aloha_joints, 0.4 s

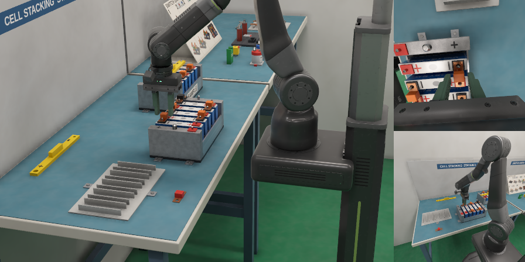R joints -22 26 102 0 52 -68, 452 87 126, 0 0 -100, 100 0 0, 34. Torso joints 484. Base. Camera -181 1769 845, 27 -87 -40, -96 -29 -3
[-0.382, 0.454, 1.785, -0.003, 0.903, -1.189, 0.31, 0.484, 0.000, 0.000, 0.000]

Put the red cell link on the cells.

[-0.512, 0.397, 1.784, -0.003, 0.962, -1.059, 0.39, 0.484, 0.000, 0.000, 0.000]
